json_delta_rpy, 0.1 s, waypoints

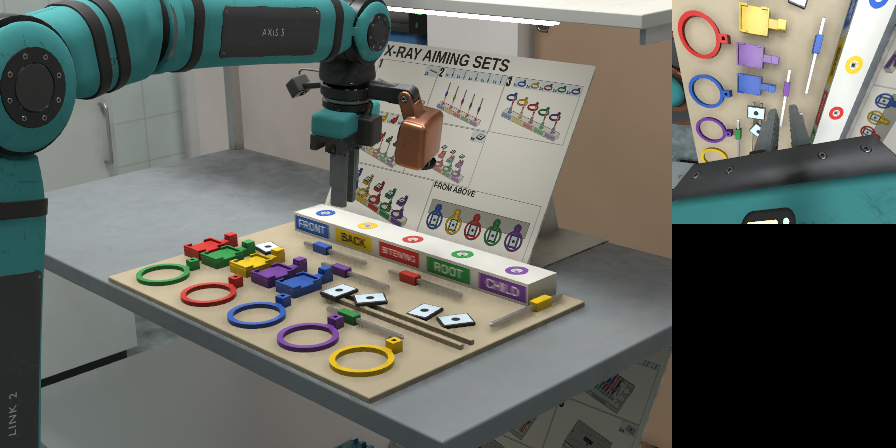R 586 378 126, -5 8 -100, 74 68 1, 15. Camera 92 -961 545, 32 90 -31, 94 -35 -4

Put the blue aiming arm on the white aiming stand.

{"arm": {"position": {"x": 20.7, "y": 33.1, "z": -44.6}, "rotation": {"roll": 1.2, "pitch": 1.0, "yaw": -12.2}, "grip": 0.13}}
